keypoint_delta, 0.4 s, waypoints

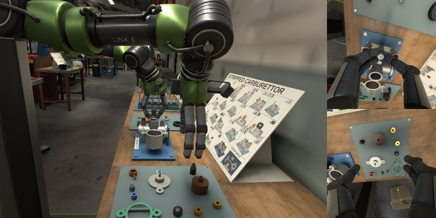R 66 184 399, 0 100 0, 7 0 -100, 99, tips 0 -59 145, 12 57 147, -12 57 147. L -25 241 714, -1 100 -1, 97 1 23, 12, tips 0 16 146, 12 -13 146, -12 -14 147. Base. Camera 331, 2 28 96, 100 -6 0

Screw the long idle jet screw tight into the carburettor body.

R500500500501501504501500495t500500500i500500499m500500499 L499500502481500511524501490t500495500i500504500m500506500 B500500500
